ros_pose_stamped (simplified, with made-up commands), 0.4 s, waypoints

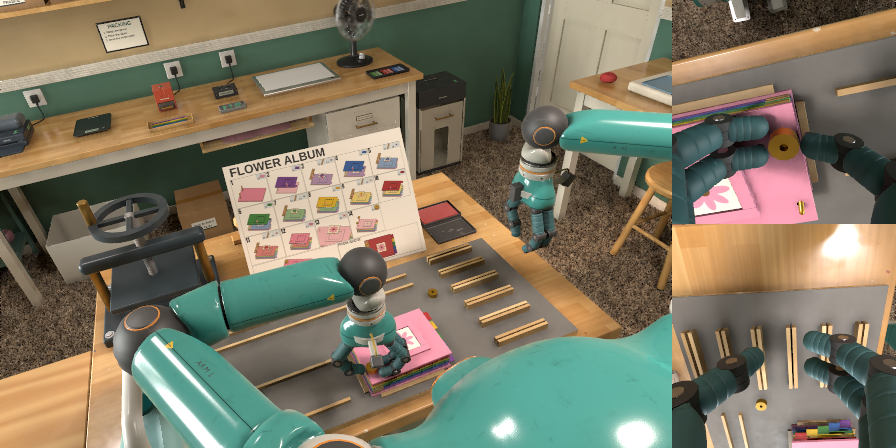R 430 -292 1029, 1 1 -100, -100 1 -1, 30, tips 0 -24 145, 12 23 146, -12 23 147. L 337 83 934, 0 0 -100, 27 96 0, 21, tips 0 20 129, 12 -18 131, -12 -18 131. Base. Camera -157 262 1638, 78 -23 -59, -35 -93 -10
right_pose: {position: {x: 0.4301, y: -0.2920, z: 1.0286}, orientation: {x: -0.702, y: 0.712, z: -0.001, w: 0.007}}
right_gripper: {position: 0.0296}
right_thumb: {thumb_x: 0.0000, thumb_y: -0.0238, thumb_z: 0.1449}
right_index: {index_x: 0.0115, index_y: 0.0225, index_z: 0.1462}
right_middle: {middle_x: -0.0115, middle_y: 0.0231, middle_z: 0.1469}
left_pose: {position: {x: 0.3365, y: 0.0826, z: 0.9342}, orientation: {x: 0.138, y: 0.990, z: -0.002, w: 0.002}}
left_gripper: {position: 0.0211}
left_thumb: {thumb_x: 0.0000, thumb_y: 0.0199, thumb_z: 0.1295}
left_index: {index_x: 0.0115, index_y: -0.0185, index_z: 0.1307}
left_middle: {middle_x: -0.0115, middle_y: -0.0182, middle_z: 0.1308}
base: {forward: 0.0000, left: 0.0000, turn_left: 0.000}

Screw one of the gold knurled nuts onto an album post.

right_pose: {position: {x: 0.4301, y: -0.2920, z: 1.0287}, orientation: {x: -0.702, y: 0.712, z: -0.001, w: 0.007}}
right_gripper: {position: 0.0298}
right_thumb: {thumb_x: 0.0000, thumb_y: -0.0239, thumb_z: 0.1449}
right_index: {index_x: 0.0115, index_y: 0.0229, index_z: 0.1463}
right_middle: {middle_x: -0.0115, middle_y: 0.0232, middle_z: 0.1470}
left_pose: {position: {x: 0.3366, y: 0.0826, z: 0.9342}, orientation: {x: 0.173, y: 0.985, z: -0.002, w: 0.002}}
left_gripper: {position: 0.0109}
left_thumb: {thumb_x: 0.0000, thumb_y: 0.0166, thumb_z: 0.1296}
left_index: {index_x: 0.0115, index_y: -0.0119, index_z: 0.1307}
left_middle: {middle_x: -0.0115, middle_y: -0.0116, middle_z: 0.1308}
base: {forward: -0.0001, left: 0.0002, turn_left: 0.000}
